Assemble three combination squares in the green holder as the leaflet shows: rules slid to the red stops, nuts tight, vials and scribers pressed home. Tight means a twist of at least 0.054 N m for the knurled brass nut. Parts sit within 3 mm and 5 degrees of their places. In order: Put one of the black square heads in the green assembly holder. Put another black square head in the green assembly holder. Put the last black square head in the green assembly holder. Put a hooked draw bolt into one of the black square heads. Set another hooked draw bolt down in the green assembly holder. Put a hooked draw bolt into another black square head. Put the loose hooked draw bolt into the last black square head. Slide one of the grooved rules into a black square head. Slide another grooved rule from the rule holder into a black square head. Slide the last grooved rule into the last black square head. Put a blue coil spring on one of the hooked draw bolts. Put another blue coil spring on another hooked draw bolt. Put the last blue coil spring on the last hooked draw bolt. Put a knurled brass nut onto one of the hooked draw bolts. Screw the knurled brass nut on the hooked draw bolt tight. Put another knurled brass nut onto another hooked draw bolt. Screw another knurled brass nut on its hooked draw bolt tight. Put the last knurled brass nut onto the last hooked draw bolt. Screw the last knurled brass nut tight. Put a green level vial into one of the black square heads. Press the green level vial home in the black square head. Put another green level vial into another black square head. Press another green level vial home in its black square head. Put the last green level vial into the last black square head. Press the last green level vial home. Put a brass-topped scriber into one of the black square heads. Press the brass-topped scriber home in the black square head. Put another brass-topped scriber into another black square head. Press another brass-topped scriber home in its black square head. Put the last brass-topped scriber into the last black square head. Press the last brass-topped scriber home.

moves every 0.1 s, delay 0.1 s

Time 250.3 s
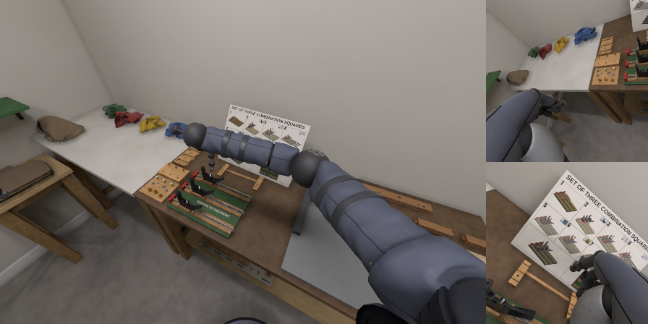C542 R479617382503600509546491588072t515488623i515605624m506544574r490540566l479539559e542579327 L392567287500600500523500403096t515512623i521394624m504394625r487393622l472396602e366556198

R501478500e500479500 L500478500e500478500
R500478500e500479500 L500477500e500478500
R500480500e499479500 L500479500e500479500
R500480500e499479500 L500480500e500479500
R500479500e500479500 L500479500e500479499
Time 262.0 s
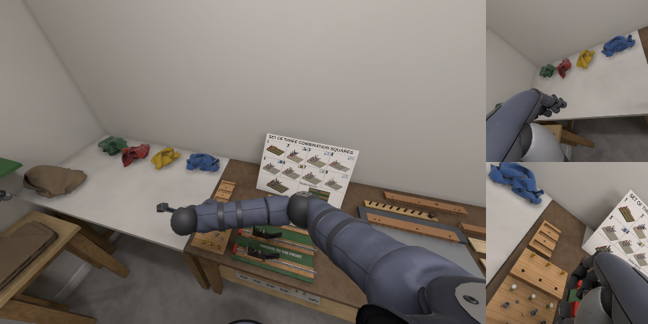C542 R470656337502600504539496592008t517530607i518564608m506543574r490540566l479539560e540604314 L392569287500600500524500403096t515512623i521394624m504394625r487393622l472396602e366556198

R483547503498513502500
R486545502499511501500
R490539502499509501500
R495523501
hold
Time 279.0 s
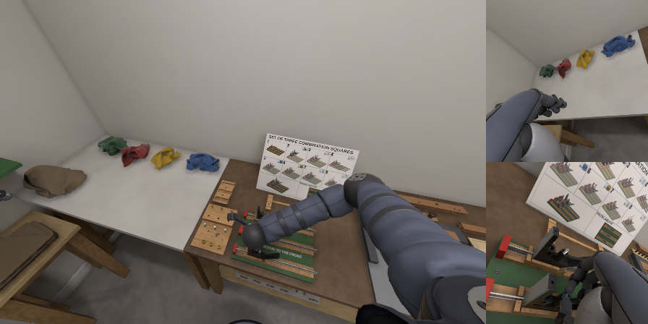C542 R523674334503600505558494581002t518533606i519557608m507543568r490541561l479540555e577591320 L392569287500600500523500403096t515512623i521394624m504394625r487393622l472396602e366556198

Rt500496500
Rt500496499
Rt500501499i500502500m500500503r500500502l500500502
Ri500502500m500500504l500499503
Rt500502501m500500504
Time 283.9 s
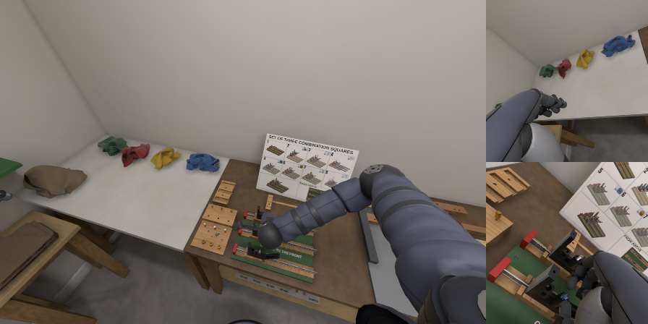C542 R523674335500600500528500596008t517530606i518563608m506544574r490540566l479539560e585584320 L392569287500600500524500403096t515512623i521394624m504394625r487393622l472396602e366556198

R500499499500523500500e487511500
R500500499500523500500
R500500500500523500500
R500500499500523500500
R500500500500522500500e488508500
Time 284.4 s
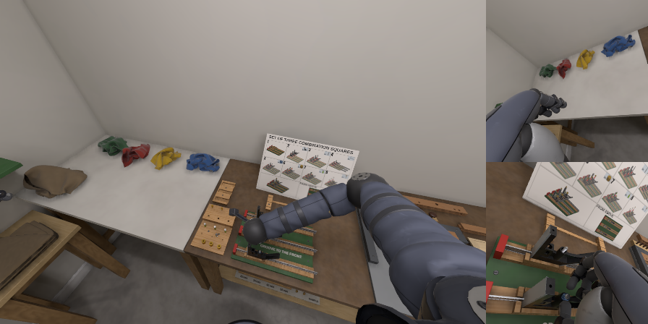C542 R523674334499600500566500575008t517530606i518564608m506544574r490540566l479539560e579590320 L392569287500600500524500403096t515512623i521394624m504394625r487393622l472396602e366556198

R500500500500513499500
hold
R500500499500500500500
hold
R500500500t500504501i500496500
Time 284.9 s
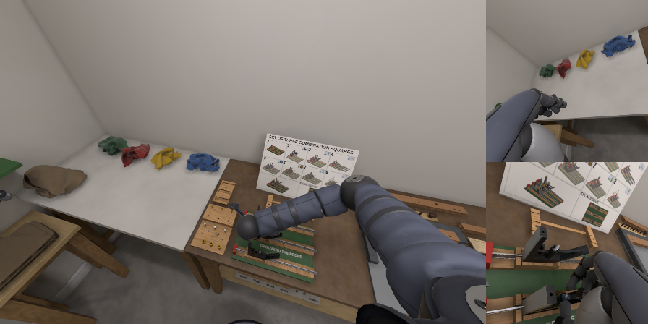C542 R523674334500600500578500563008t517530606i518564608m506544574r490540566l479539560e576592320 L392569287500600500524500403096t515512623i521394624m504394625r487393622l472396602e366556198

Ri500495500
Rt500504500i501495500
Ri501495500
Rt500502500i501495500
Rt500497500i500495500
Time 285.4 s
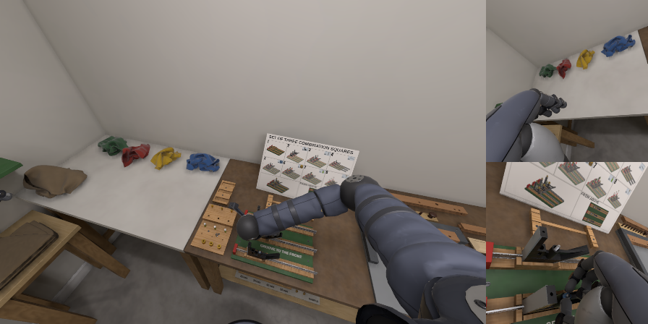C542 R523674334500600500577500563001t517535606i519558608m506544574r490540566l479539560e576592320 L392569287500600500524500403096t515512623i521394624m504394625r487393622l472396602e366556198

Rt500499499i500499499
Rt501501498i500498498m500500498r500500498l500500498
Rm500500497r500500497
Ri500498499l500500497
Rt500501500m500500497r500500497
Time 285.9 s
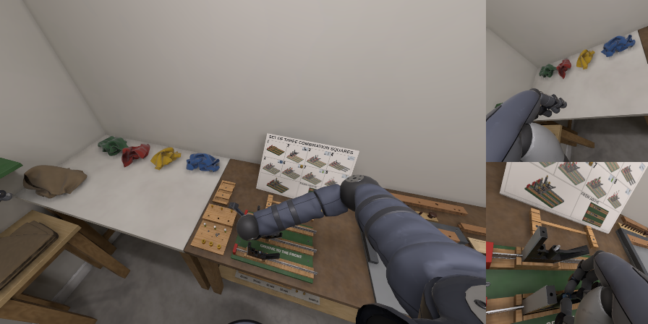C542 R523674334500600500577500563000t518534605i519556607m506544572r491540564l479539558e576592320 L392569287500600500524500403096t515512623i521394624m504394625r487393622l472396602e366556198

Rm500500497r499501498l500500498
Ri500498499l500501498
Rt499502500i500497499
hold
Rt500501500i500498500
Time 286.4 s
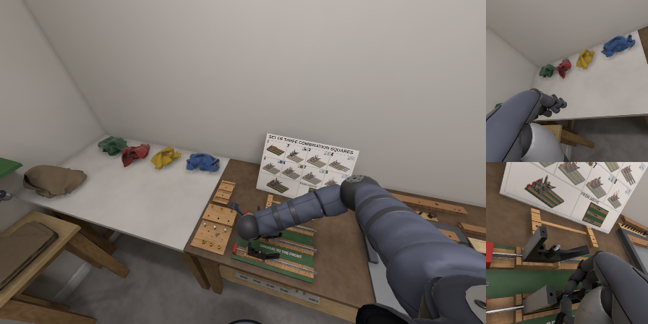C542 R523674334500600500577500563000t517534606i519555608m506544569r490541561l478540555e575592320 L392569287500600500524500403096t515512623i521394624m504394625r487393622l472396602e366556198

Ri500500499
Rt501499500i500501500
Rt501498500i500503499
Rt500496500i499504500
Rt500495500i499505500
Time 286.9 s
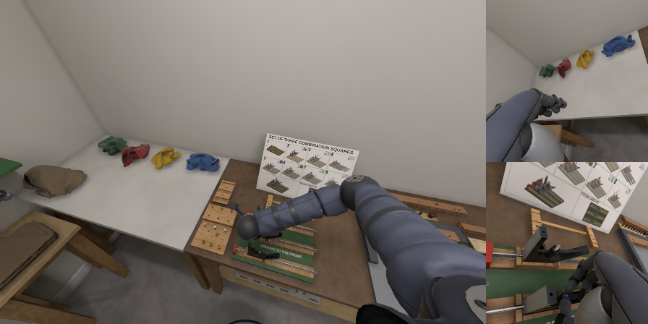C542 R523674334500600500577500563003t518533606i519557607m506544569r490541561l478540555e576592320 L392569287500600500524500403096t515512623i521394624m504394625r487393622l472396602e366556198

Rt500498500i499505501m500500502r500500502l500500501
Rl500500502
Rt500501500i500502500m500500502
Rm500500502r500500502l500500502
Rm500500502r500500502
Rm500500502r500500502
Rm500500502l501499501
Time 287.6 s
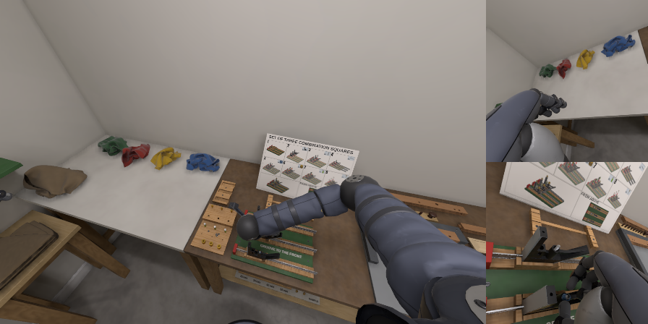C542 R523674334500600500577500563008t518530606i518563608m506544572r490541565l478540558e576592320 L392569287500600500524500403096t515512623i521394624m504394625r487393622l472396602e366556198

R500500500500499500500m500500502r500499501
R500500500500493500500
R501500500500487500500l500499501
R501499500500483500500
R500499500500483500500
R500500500500490500500
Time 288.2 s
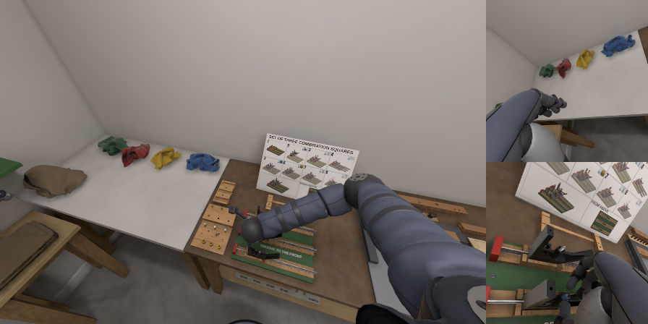C542 R523674334500600500566500575008t518530606i518563608m506543574r490540566l478539560e578591320 L392569287500600500523500403096t515512623i521394624m504394625r487393622l472396602e366556198

R500500500
hold
hold
Rt500505500i501495500
hold
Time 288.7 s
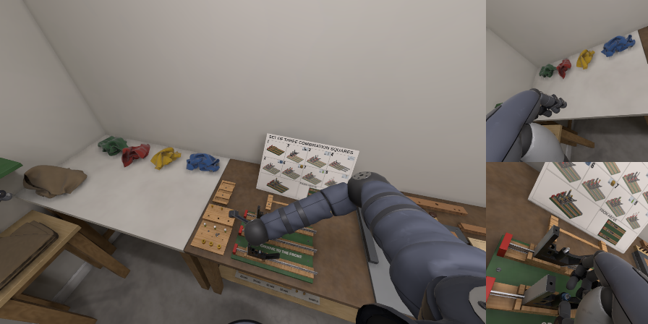C542 R523674334500600500559500581008t518530606i518563608m506543574r490540566l478539560e579590320 L392569287500600500524500403096t515512623i521394624m504394625r487393622l472396602e366556198

Ri500495500
Ri500495500
Rt500499500i500495500
Rt500496500i501495500
Rt500500499i500499499m500500499l501501499
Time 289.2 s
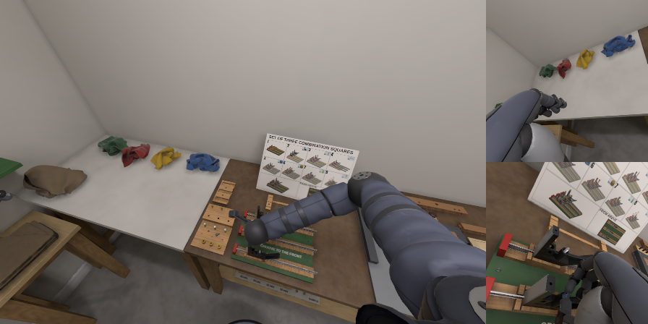C542 R523674334500600500559500581001t518534607i519557608m506543574r490540566l478539560e579590320 L392569287500600500524500403096t515512623i521394624m504394625r487393622l472396602e366556198

Rm500500497r500501498l501501498
Rt500504499i500498499r500500497l501500497
Ri500497499m500500497l500500497
Rm500500497r500500497
Rl500501498
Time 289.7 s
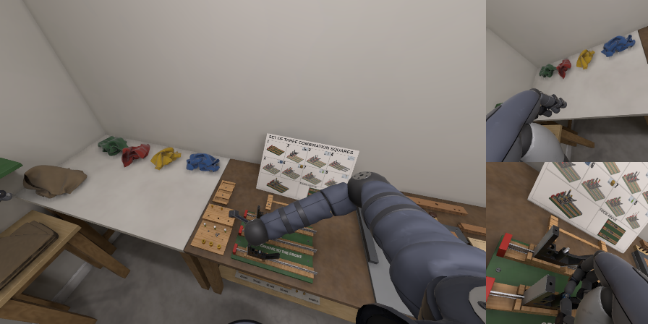C542 R523674334500600500559500581000t518534606i519555608m506544571r490540563l479539557e579590320 L392569287500600500524500403096t515512623i521394624m504394625r487393622l472396602e366556198

Rm500500498r500501498
hold
hold
Rt500501499i500499499
Rt500499500i500499500
Rt500498500i500502500
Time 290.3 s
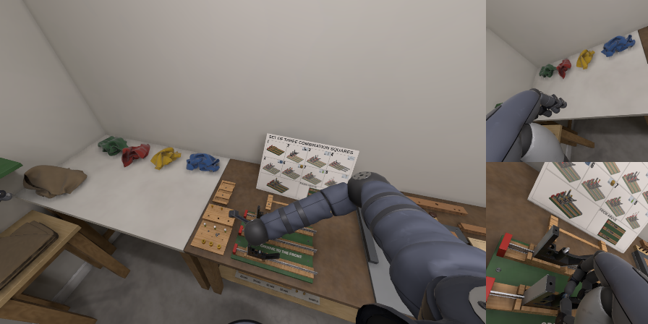C542 R523674334500600500559500581000t518534606i519555608m506544568r490541561l478540555e579590320 L392569287500600500524500403096t515512623i521394624m504394625r487393622l472396602e366556198

Rt500497500i500503500
Rt500496501i499504500
Rt500496500i499507500m500500502r500500502l500500501
Rt500499500l500499502
Rm500500502r500499503l501499503
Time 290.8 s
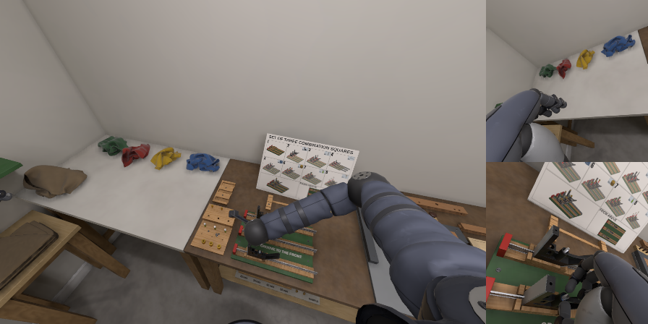C542 R523674334500600500559500581007t518530607i518560608m506544569r490541561l478540555e579590320 L392569287500600500524500403096t515512623i521394624m504394625r487393622l472396602e366556198

Rm500500502r500500502l501499503
Rm500500502r500500502
Rm500500502r500500502l500500502
Rm500500502
Rm500500502
R500492500500496500500
R498477501500488500500e509481505
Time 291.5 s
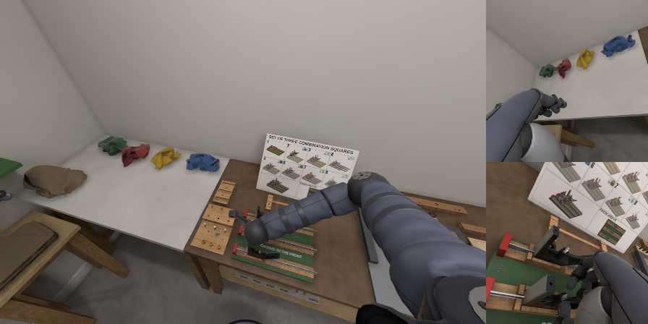C542 R523674334500600500559500581008t518530606i518564608m506543573r490540566l479539560e579590320 L392569287500600500524500403096t515512623i521394624m504394625r487393622l472396602e366556198

R492469501500480500500e509474507
R482471502500473500500e505475507
R472481503500470500500e497480508
R465492504500469500500e490486508
R462502504500468500500e488491507
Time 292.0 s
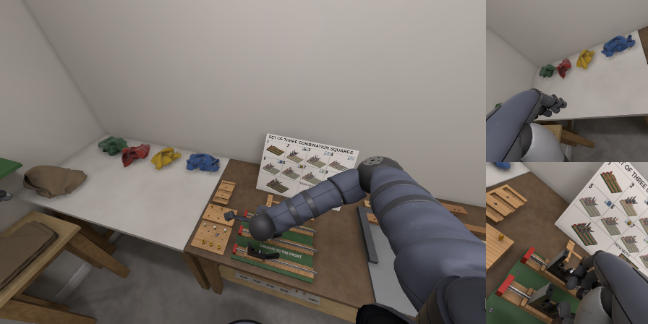C542 R516661335500600500523500597008t518530606i518564608m506543574r490540566l479539560e581578323 L392569287500600500524500403096t515512623i521394624m504394625r487393622l472396602e366556198

R463509504500468500500e486495506
R464513504500469501500e485497505
R465515504500469501500e483497505
R466517504500468501500
R466519504500468501500
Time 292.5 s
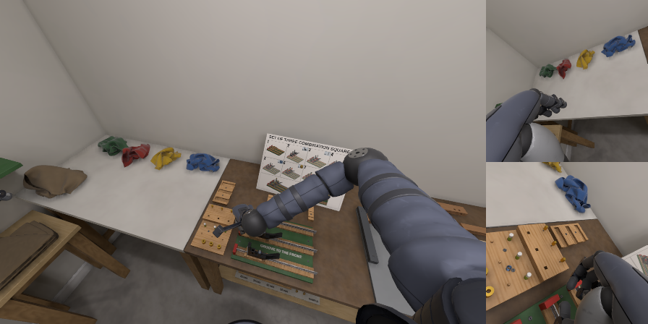C542 R496666337500600500464500593008t518530606i518564608m506543574r490540566l479539560e573575327 L392569287500600500523500403096t515512623i521394624m504394625r487393622l472396602e366556198

R467521504500469500500e475500504
R467522504500469500500
R470523504500471501500e473507501
R476526503500475501500e476512498
R485522501500482501500e480509498
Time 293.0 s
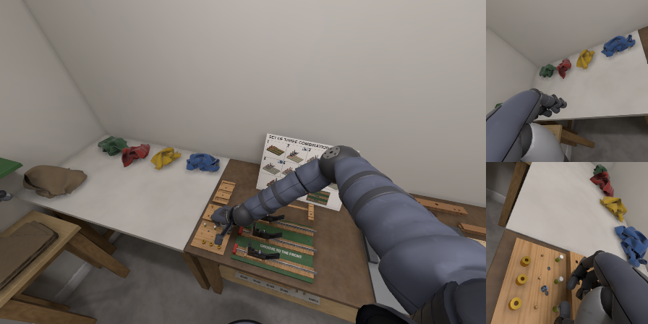C542 R478677340500600501418500558008t518530606i518564608m506543574r490540566l479539560e559576329 L392569287500600500524500403096t515512623i521394624m504394625r487393622l472396602e366556198

Re491505499
R499502500
R501500500500500500500
hold
hold
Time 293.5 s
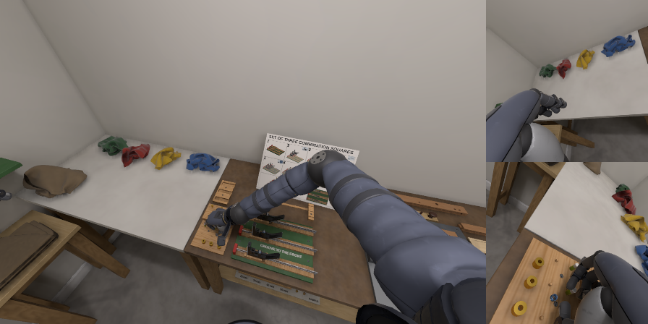C542 R474683340500600501410500544008t518530606i518564608m506543574r490540566l479539560e553578328 L392569287500600500523500403096t515512623i521394624m504394625r487393622l472396602e366556198

R498505498499492500500
R496510496499485500500
R496514497500488500500
R499516499500494500500
R501511499
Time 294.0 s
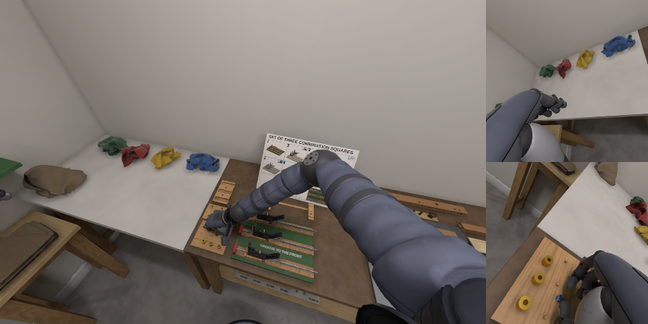C542 R473686339500600500405500530008t518530606i518564608m506543574r490540566l479539560e549579328 L392569287500600500524500403096t515512623i521394624m504394625r487393622l472396602e366556198

hold
hold
R500500500
Rt500504500i500496500
Rt500505500i501495500
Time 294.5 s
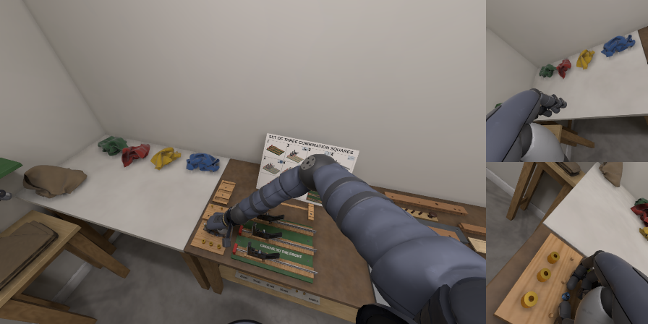C542 R473689339500600500404500528008t518530606i518563608m506543574r490540566l479539560e548581327 L392569287500600500523500403096t515512623i521394624m504394625r487393622l472396602e366556198

Ri501495500
Ri501495500
Rt500501500i500495500
Rt500502500i500495500
Rt500499499i500499499l500500499
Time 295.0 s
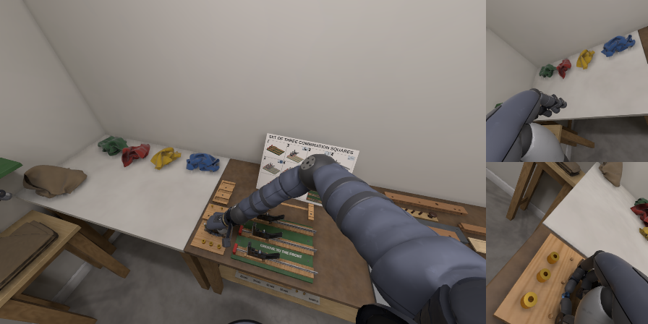C542 R473689339500600500404500528000t517534607i519557608m506543574r490540566l479539560e548581327 L392569287500600500524500403096t515512623i521394624m504394625r487393622l472396602e366556198

Rt500500498m500500497r500501498l500500498
R501499500t500503498i500497498r500500497l501500497
R502491501500502500500m500500497
R505482502500505500500m500500497r500500497l501501498
R513475504500510500500
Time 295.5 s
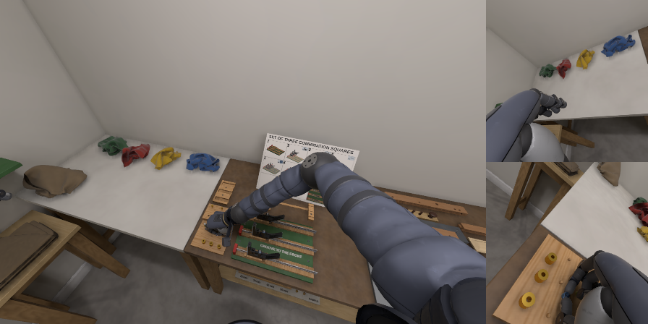C542 R473686339500600500405500530000t517535606i519556608m506543571r490540563l479539557e549580327 L392569287500600500524500403096t515512623i521394624m504394625r487393622l472396602e366556198

R522473506500515500500l500501499
R529474507500517500500r500501499l500500499
R532476508500517500500
R533479509500517500500
R534481509500517500500e533490495
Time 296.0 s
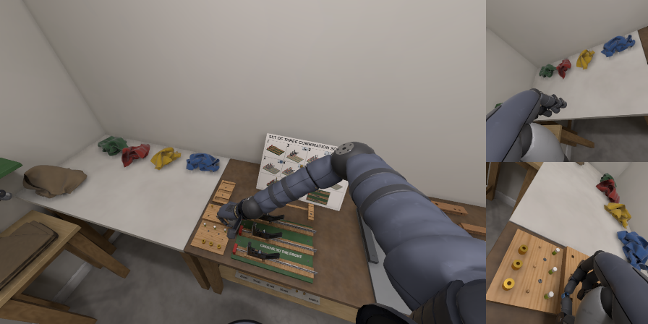C542 R487673343500600500417500556000t517535606i519556608m506543569r490541561l479540555e567573328 L392569287500600500523500403096t515512623i521394624m504394625r487393622l472396602e366556198

R534482509500517500500
R534483510500517500500
R536486510500517500500
R537487510500517499500
R537489510500517499500e527492489
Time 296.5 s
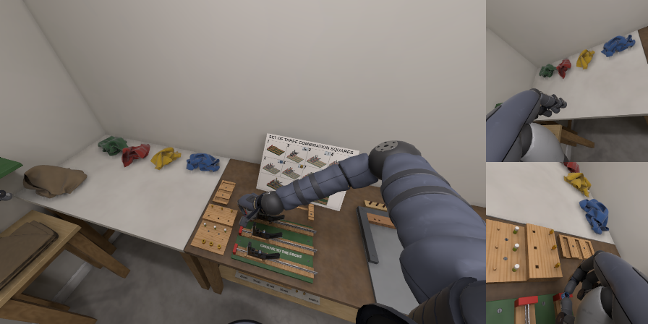C542 R506664348499600500440499580000t517535606i519556608m506543569r490541561l479540555e586569324 L392569287500600500523500403096t515512623i521394624m504394625r487393622l472396602e366556198

R537492510500517500500e524492489
R538498510500517500500
R536505510500517500500
R527517507500515500500
R516525504500512499500
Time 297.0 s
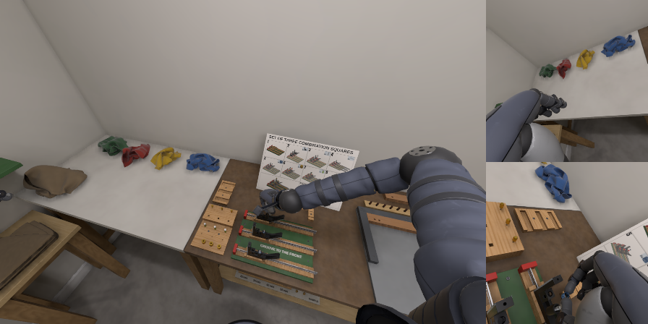C542 R526663353499600501468499595000t517535606i519556608m506543569r490541561l479540555e599568317 L392569287500600500523500403096t515512623i521394624m504394625r487393622l472396602e366556198

R506519502
R501507501500502500500
hold
hold
hold
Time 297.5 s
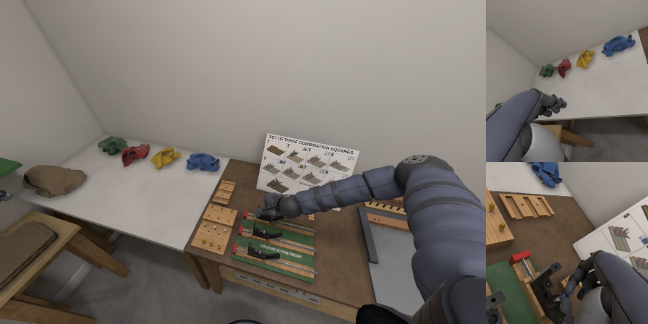C542 R529669354500600500476500597000t517535606i519556608m506543569r490541561l479540555e599573316 L392569287500600500524500403096t515512623i521394624m504394625r487393622l472396602e366556198

hold
R500501500503500501500
R499503500506500502500e502507497
R500506499505500501500
R500507500
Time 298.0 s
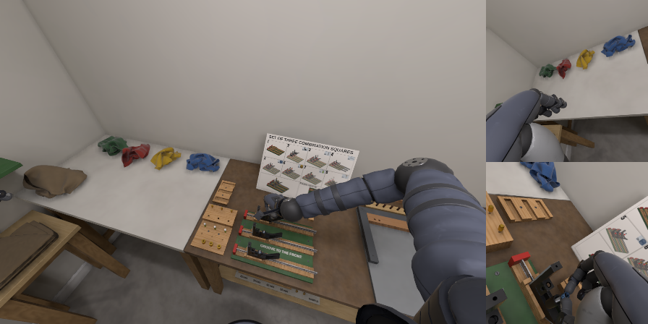C542 R529670354498600506476494597000t517535606i519556608m507543569r490541561l479540555e599574315 L392569287500600500523500403096t515512623i521394624m504394625r487393622l472396602e366556198

R500508500
R500509500
R500506500
hold
Rt501502500
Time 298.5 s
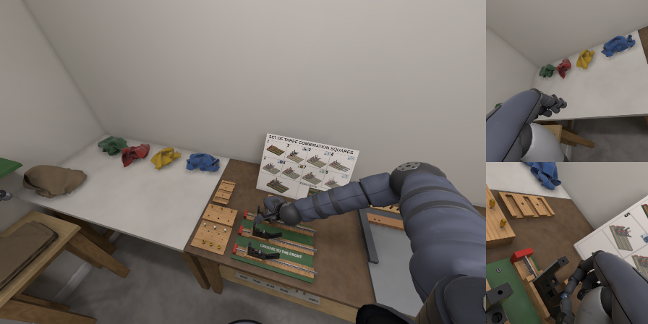C542 R529674354498600507476493597000t517535606i519556608m506543569r490541561l479540555e598577315 L392569287500600500523500403096t515512623i521394624m504394625r487393622l472396602e366556198

hold
hold
Rt500501499i500498499
Ri500499500
Rt500499500i500501500
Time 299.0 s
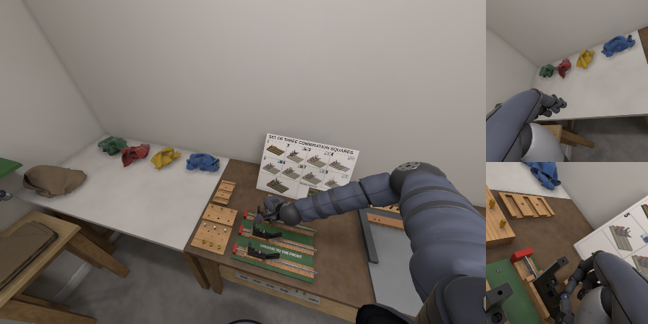C542 R529674354498600507476493597000t518535606i519556608m506543569r490541561l479540555e598577315 L392569287500600500523500403096t515512623i521394624m504394625r487393622l472396602e366556198

Rt500497501i500503500
Rt500496501i500504499
Rt500495501i499507500m500500501r500500501
Rt500498499m500500503r500500502l500500502
Rm500500504r500499503l500499502
